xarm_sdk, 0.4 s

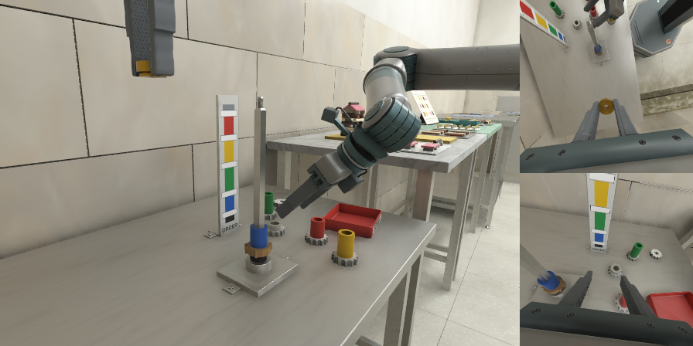R 637 3 96, 69 -13 -71, -19 -98 0, 66. L 681 324 354, 0 0 -100, -97 23 0, 33. Base. Camera 385 588 318, 49 -84 -23, -86 -50 1
right.set_servo_cartesian([637.3, 3.2, 96.3, 179.8, -45.0, -10.6])
right.set_gripper_position(441)
left.set_servo_cartesian([680.5, 324.3, 353.6, 179.9, 0.2, -103.1])
left.set_gripper_position(218)
base.move(0.0, 0.0, 0.0)

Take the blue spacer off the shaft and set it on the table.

right.set_servo_cartesian([582.7, 108.2, 100.0, 179.9, -44.9, -10.7])
left.set_servo_cartesian([680.5, 324.1, 353.9, 179.9, 0.2, -103.1])
left.set_gripper_position(6)
